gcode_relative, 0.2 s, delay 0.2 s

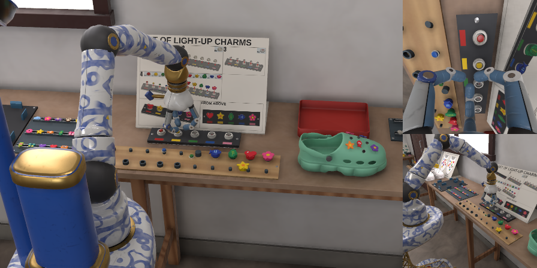R 543 -106 44, 0 1 -100, 85 -53 -1, 18, tips 0 -17 133, 15 9 133, -15 9 133. Base. Camera -1129 -495 1236, 80 15 -58, 16 -99 -4

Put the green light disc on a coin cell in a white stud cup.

G91 G1 X-20.0 Y-11.4 Z-1.3 A-0.3 B0.2 C-7.8 S17.6
